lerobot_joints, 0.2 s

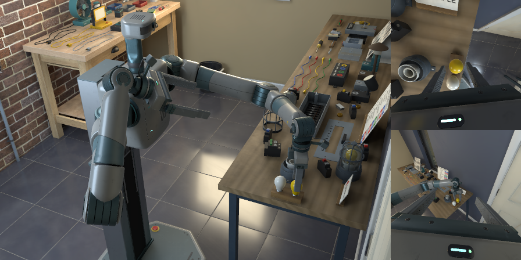R joints 80 60 -6 133 -72 90 48, 422 -248 556, 62 65 -43, 62 -75 -23, 128. L joints 76 14 -74 74 -107 98 72, 698 52 84, 0 0 -100, 27 -96 0, 67. Torso joints 750. Base. Camera 883 -1273 1155, -36 77 -53, 92 40 -4
{"right_j1.pos": 80.5, "right_j2.pos": 60.2, "right_j3.pos": -6.3, "right_j4.pos": 133.5, "right_j5.pos": -71.7, "right_j6.pos": 90.3, "right_j7.pos": 48.0, "right_grip.pos": 100, "left_j1.pos": 76.2, "left_j2.pos": 14.2, "left_j3.pos": -73.8, "left_j4.pos": 73.5, "left_j5.pos": -106.6, "left_j6.pos": 98.1, "left_j7.pos": 72.1, "left_grip.pos": 52, "t1.pos": 749.7, "forward.pos": 0.0, "left.pos": 0.0, "turn_left.pos": 0.0}

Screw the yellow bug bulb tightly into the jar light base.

{"right_j1.pos": 80.4, "right_j2.pos": 60.2, "right_j3.pos": -6.3, "right_j4.pos": 133.5, "right_j5.pos": -71.7, "right_j6.pos": 90.3, "right_j7.pos": 48.0, "right_grip.pos": 100, "left_j1.pos": 74.4, "left_j2.pos": 14.2, "left_j3.pos": -74.7, "left_j4.pos": 73.1, "left_j5.pos": -107.9, "left_j6.pos": 96.1, "left_j7.pos": 71.7, "left_grip.pos": 52, "t1.pos": 749.7, "forward.pos": 0.0, "left.pos": 0.0, "turn_left.pos": 0.0}
